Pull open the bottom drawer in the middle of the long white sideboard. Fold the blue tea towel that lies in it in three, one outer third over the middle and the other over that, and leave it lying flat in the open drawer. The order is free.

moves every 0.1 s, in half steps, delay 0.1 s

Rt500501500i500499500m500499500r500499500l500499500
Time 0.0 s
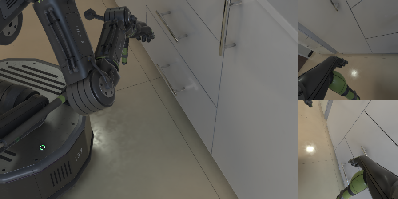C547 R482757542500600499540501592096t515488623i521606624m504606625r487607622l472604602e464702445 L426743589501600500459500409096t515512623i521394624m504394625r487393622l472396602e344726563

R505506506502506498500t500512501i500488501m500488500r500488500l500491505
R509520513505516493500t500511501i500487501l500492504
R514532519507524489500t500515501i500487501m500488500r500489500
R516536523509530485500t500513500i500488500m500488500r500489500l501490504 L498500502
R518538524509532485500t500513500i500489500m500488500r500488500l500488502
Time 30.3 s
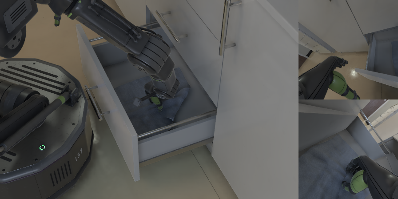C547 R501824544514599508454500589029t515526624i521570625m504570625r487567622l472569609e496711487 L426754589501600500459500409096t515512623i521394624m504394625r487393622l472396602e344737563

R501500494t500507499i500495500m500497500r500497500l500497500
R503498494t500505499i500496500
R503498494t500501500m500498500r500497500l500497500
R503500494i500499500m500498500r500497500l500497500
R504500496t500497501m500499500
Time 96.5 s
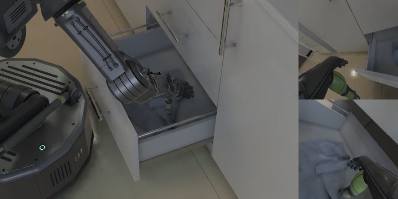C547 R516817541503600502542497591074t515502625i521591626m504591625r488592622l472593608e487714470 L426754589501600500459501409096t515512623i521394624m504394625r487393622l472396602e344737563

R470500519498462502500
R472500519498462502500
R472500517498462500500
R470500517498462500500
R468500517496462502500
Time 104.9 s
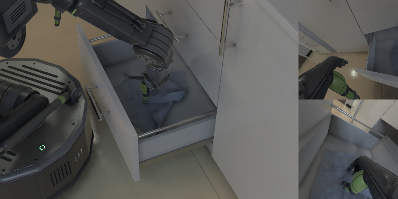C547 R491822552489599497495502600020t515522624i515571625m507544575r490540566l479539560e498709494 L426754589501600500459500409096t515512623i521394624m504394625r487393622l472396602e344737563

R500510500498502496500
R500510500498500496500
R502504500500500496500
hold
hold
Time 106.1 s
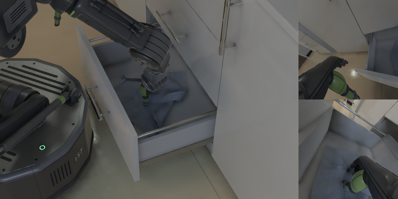C547 R491824552493600496496503600014t515527624i515568625m507543575r490540566l479539560e497711493 L426754589501600500459500409096t515512623i521394624m504394625r487393622l472396602e344737563

Ri500496500
Rt499503500i500496500
Rt499503500i500496500
Rt500503500i501495500
Rt500498500i500495500
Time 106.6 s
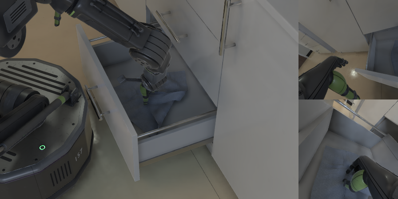C547 R491824552493600496496503600007t515531624i515562625m507543575r490540566l479539560e497711493 L426754589501600500459500409096t515512623i521394624m504394625r487393622l472396602e344737563

Ri500495500
Ri500495500
Ri500495500
Ri501495500
Ri501495499
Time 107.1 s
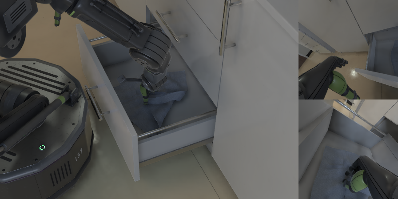C547 R491824552493600496496503600006t515528624i516555626m507543575r490540566l479539560e497711493 L426754589501600500459500409096t515512623i521394624m504394625r487393622l472396602e344737563

Ri501495499
Ri500495499
hold
Rt501502500i500501500
Rt501510499i501494498m500500499r500500499l500500499
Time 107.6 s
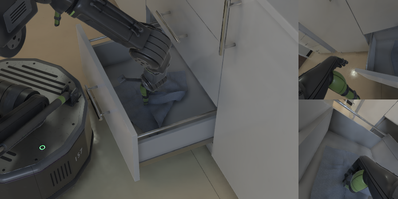C547 R491824552493600496496503600002t515528624i517547624m507543575r490540566l479539560e497711493 L426754589501600500459500409096t515512623i521394624m504394625r487393622l472396602e344737563

Rt501517496i502489495m500500497r500500497l501500497
Rt502520494i503485493
Rm500500497r500500497
Ri503484492m500500497r500500497l501500497
Rt501518494m500500497r500500497
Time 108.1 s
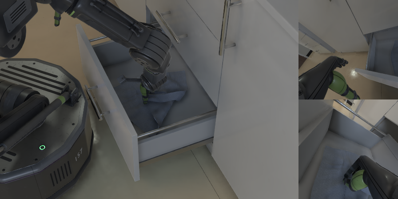C547 R491824552493600496496503600000t515533624i517547624m507544571r490540563l479539557e497711493 L426754589501600500459500409096t515512623i521394624m504394625r487393622l472396602e344737563

Ri503483492m500500497r500500497
R500494498500504500500m500500497r500500497l500500498
R502482498502512500500m500500497l500500498
R506472495502518498500m500500497r500501497l500500498
R508466495504522498500m500500497l500501498
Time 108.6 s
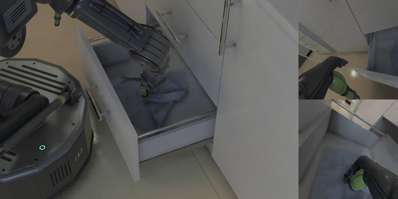C547 R491822552493600497502503600000t515534624i518547624m507544566r491540559l479539553e496711486 L426755589501600500459500409096t515512623i521394624m504394625r487393622l472396602e344737563

R508466495504522498500
R510470495502520498500m500501498r499501499
R508476497502516498500l500501499
R504488500r499501499
Rr500502499
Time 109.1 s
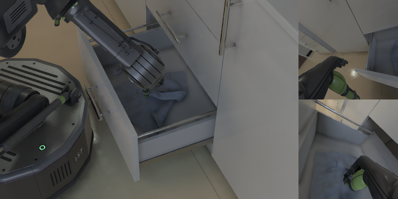C547 R493815550495600501519500598000t515534624i518547624m507545563r490541557l479541551e491712475 L426754589501600500459500409096t515512623i521394624m504394625r487393622l472396602e344737563

R500498502l500501500
hold
hold
hold
R506490497500510498500
R511480493502518496500
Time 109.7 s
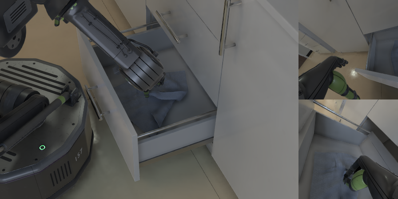C547 R493814551495600501519500598000t515534624i518547624m507545563r490543556l478542551e490712473 L426754589501600500459500409096t515512623i521394624m504394625r487393622l472396602e344737563

R515472488501524494500
R519468488501528492500
R519468488501530492500e446522457
R521468488501530492500
R519472488501528494500
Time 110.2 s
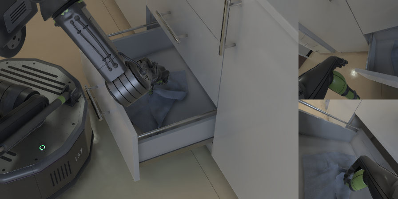C547 R498807548501600503542497591000t514534624i518547624m507545563r490543556l478542551e478717462 L426754589501600500459501409096t515512623i521394624m504394625r487393622l472396602e344737563

R515478490499522494500
R508486495500512496500
hold
hold
hold
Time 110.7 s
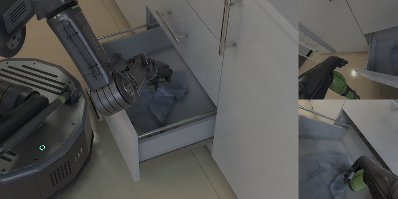C547 R501803546505600503554495584000t514534624i518547624m507545563r490543556l478542551e474718459 L426754589501600500459500409096t515512623i521394624m504394625r487393622l472396602e344737563

hold
hold
R498500502
hold
hold
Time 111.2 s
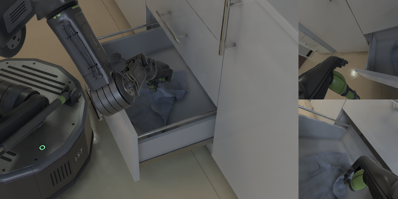C547 R501803546505600503554495584000t514534624i518547624m507545563r490543556l478542551e474719460 L426754589501600500459501409096t515512623i521394624m504394625r487393622l472396602e344737563

hold
hold
R515488488503512494500
R532478477507522489500
R541476468509528487500
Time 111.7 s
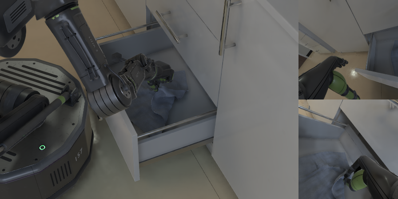C547 R505800543510599505562490578000t514534624i518547624m507545563r490543556l478542551e469720457 L426754589501600500459501409096t515512623i521394624m504394625r487393622l472396602e344737563

R549478465509532485500
R554484460510532483500
R558492458510530483500
R552498461511528485500
R543502468509522487500
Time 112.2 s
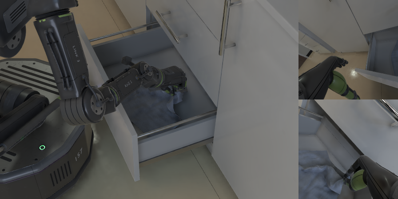C547 R520798533526596510578473557000t514534624i518547624m507545563r490543556l478542551e452726456 L426754589501600500459500409096t515512623i521394624m504394625r487393622l472396602e344737563

R526502481505512491500
hold
hold
R498498502
hold
hold
